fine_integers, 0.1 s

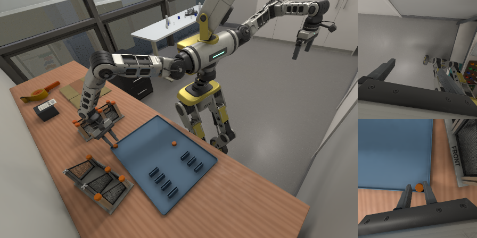R -39 -615 871, 32 13 -94, 37 -93 0, 29. L 300 431 1069, 0 0 -100, 0 -100 0, 110. Base. Camera 676 -583 1551, -63 34 -70, 58 80 -13
-3927,-61487,87143,-29735,-5660,-5245,2901,30017,43087,106918,-31410,-38,-19,11000,0,0,0

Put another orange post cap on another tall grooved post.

-3910,-61556,86392,-29738,-5643,-5243,2901,30019,43082,106906,-31411,-37,-15,11000,2,-4,0
